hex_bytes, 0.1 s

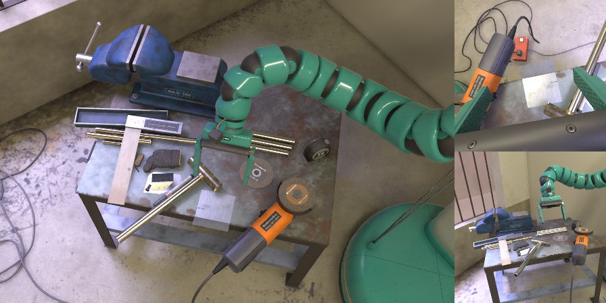R 38 1016 520, -11 82 -56, -98 1 20, 110. Camera 1204, 5 87 50, 100 -5 0

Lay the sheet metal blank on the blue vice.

7BA80386F800800800000
